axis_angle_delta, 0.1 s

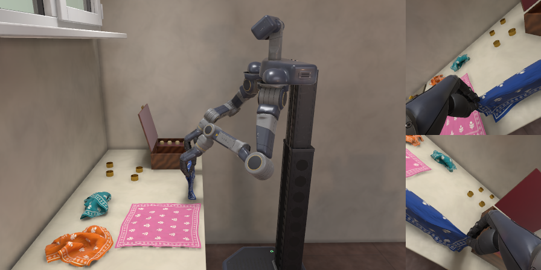R 430 -148 938, 0 0 -100, 100 0 0, 0, tips 16 37 125, 22 52 126, 7 52 127, -12 47 121, -28 49 109. L 438 127 938, 0 0 -100, -100 0 0, 0, tips 13 -42 124, 22 -52 126, 2 -49 125, -12 -46 121, -28 -49 109. Base. Camera 392 1490 1542, -2 -96 -29, -100 2 0

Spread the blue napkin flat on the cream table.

right position: 1.3 0.0 -0.5; rotation: -0.52 0.60 0.61 0.1; thumb: 0.4 4.0 -2.3; index: -0.3 -2.4 -1.2; middle: -0.2 -1.4 -0.7; ring: 0.0 0.1 0.0; little: 0.0 0.0 0.0
left position: 1.2 -0.1 -0.4; thumb: 0.8 -4.0 -2.4; index: -0.5 2.5 -1.3; middle: 0.3 1.1 -0.7; ring: 0.0 0.0 0.0; little: 0.0 0.0 0.0
base: 0.0 0.0 0.0
